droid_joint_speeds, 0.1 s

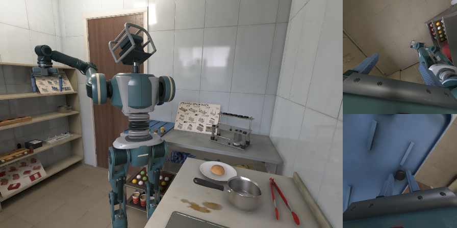R joints 68 12 -88 47 76 -74 -137, 577 -121 22, 0 0 -100, 11 99 0, 33. L joints 110 0 58 122 55 104 47, 154 472 425, 0 0 -100, 0 -100 0, 110. Torso joints 479. Base. Camera -1023 258 519, 88 -43 -22, -43 -90 3

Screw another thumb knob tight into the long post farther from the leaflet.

[0.00, 0.00, 0.00, 0.00, 0.00, 0.00, 0.00, 0.70, 0.00, 0.00, 0.00, 0.00, 0.00, 0.00, 0.00, 0.00, 0.000, 0.000, 0.000, 0.00]
